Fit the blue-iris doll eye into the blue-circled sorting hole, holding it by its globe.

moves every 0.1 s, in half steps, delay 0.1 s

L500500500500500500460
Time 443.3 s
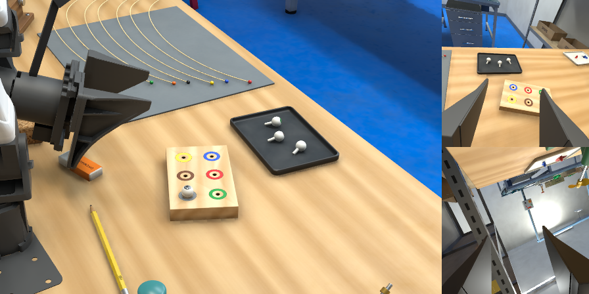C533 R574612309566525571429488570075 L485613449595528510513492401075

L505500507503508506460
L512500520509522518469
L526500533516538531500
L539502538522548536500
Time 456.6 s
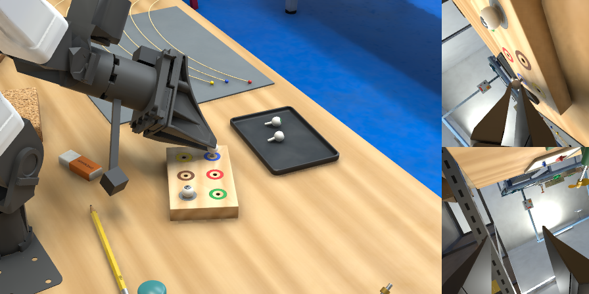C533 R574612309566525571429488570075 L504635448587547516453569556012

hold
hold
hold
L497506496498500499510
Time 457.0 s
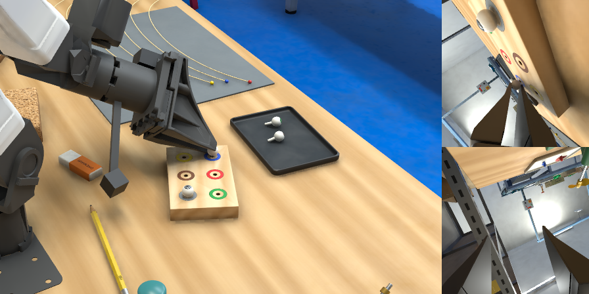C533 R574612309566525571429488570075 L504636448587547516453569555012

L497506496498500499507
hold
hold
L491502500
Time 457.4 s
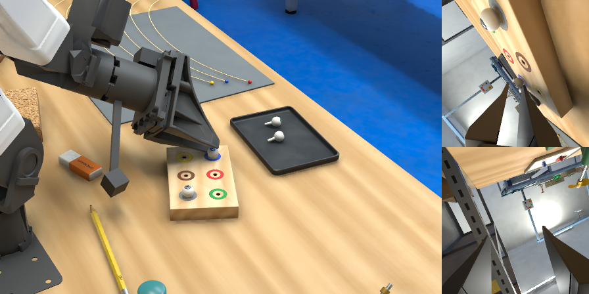C533 R574612309566525571429488570075 L505635448588545515455570556019

L486488502503498504500
L480466503504498502500
L478446504
L475428505505500498509
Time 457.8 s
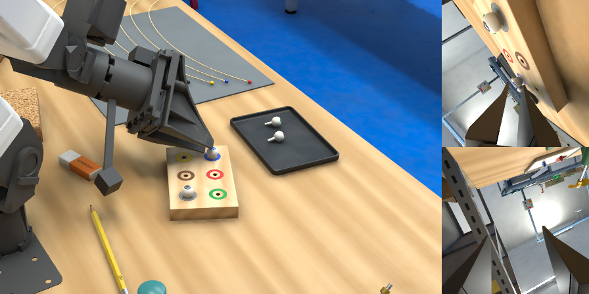C533 R574612309566525571429488570075 L502633447587547516453569555019

L470418502
L470420498
L474434493
L483454494
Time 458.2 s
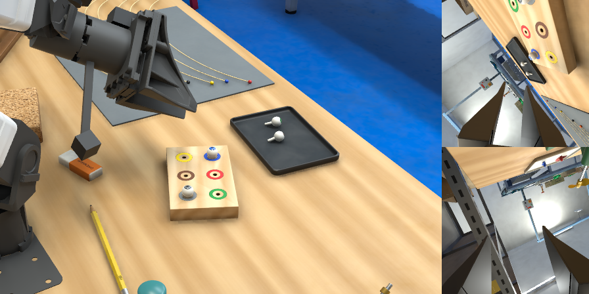C533 R574612309566525571429488570075 L496620448587547517452568556028

L492472498
hold
hold
hold
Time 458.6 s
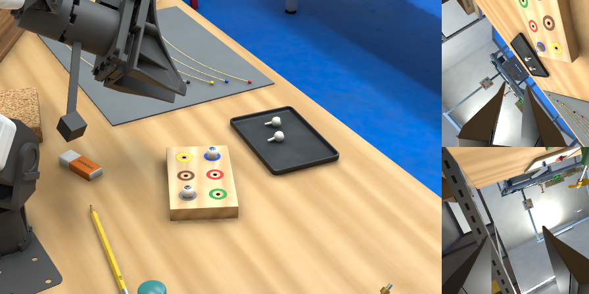C533 R574612309566525571429488570075 L494615447587547517452568556028

hold
hold
hold
hold
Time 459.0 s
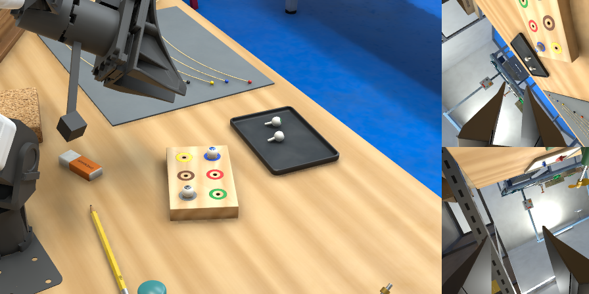C533 R574612309566525571429488570075 L494615447587547517452568556028

hold
hold
hold
hold
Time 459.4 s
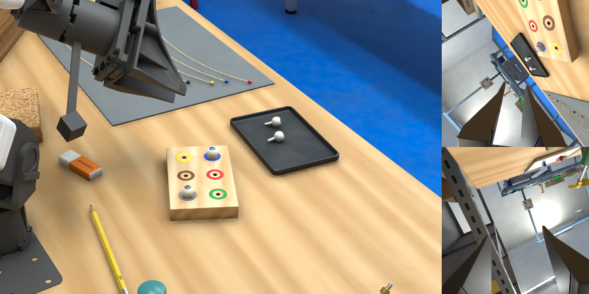C533 R574612309566525571429488570075 L494615447587547517452568556028

done
